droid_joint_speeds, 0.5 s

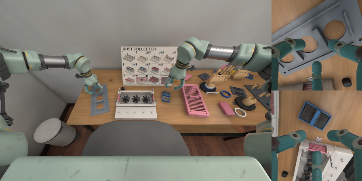R joints 99 45 -103 106 -116 98 44, 488 -233 151, 0 0 -100, -97 26 0, 41, tips 0 -28 147, 25 15 147, -24 14 147. L joints 102 44 -125 95 -104 75 42, 513 293 69, 0 0 -100, 96 28 0, 44, tips 0 30 146, 26 -15 146, -26 -15 146. Torso joints 343. Base. Head 0 52. Camera 101 0 591, 61 0 -79, 0 -100 0

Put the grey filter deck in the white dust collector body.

[0.00, 0.00, 0.00, 0.00, 0.00, 0.00, 0.00, 0.71, 0.000, 0.000, 0.000, 0.000, 0.000, 0.000, 0.000, 0.000, 0.000, -0.17, -0.05, 0.01, -0.09, -0.05, -0.12, 0.05, 0.72, 0.000, -0.008, 0.000, -0.005, 0.003, 0.000, 0.006, 0.002, 0.000, 0.000, 0.000, 0.000, 0.000, 0.00, 0.00]
